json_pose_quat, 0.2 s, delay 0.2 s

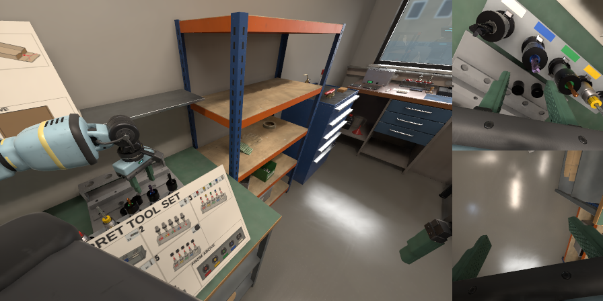R 319 -280 303, 0 1 -100, 17 99 1, 110. L 381 429 186, 0 2 -100, -100 8 0, 49. Base. Camera 114 30 605, 76 28 -58, 34 -94 0
{"right": {"position": [0.319, -0.280, 0.303], "rotation": [0.003, -0.085, -0.996, -0.005], "gripper": 0.110}, "left": {"position": [0.381, 0.429, 0.186], "rotation": [0.006, -0.680, 0.733, 0.006], "gripper": 0.049}, "base": [0.000, 0.000, 0.000]}

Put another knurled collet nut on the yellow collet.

{"left": {"position": [0.379, 0.463, 0.175], "rotation": [0.006, -0.885, 0.466, 0.015]}}
